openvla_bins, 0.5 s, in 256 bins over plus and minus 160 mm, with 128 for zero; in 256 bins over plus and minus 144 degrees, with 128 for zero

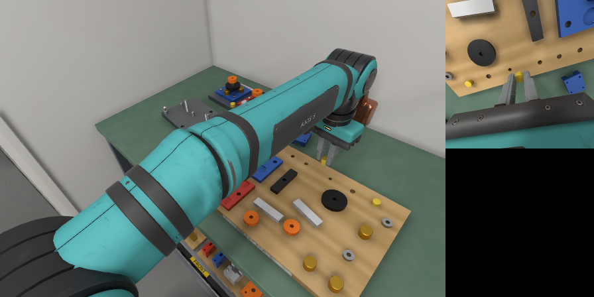R 257 22 651, 8 73 68, -62 -49 61, 16. Camera 560, -8 -73 -68

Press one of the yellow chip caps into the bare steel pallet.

61 80 180 128 128 128 1
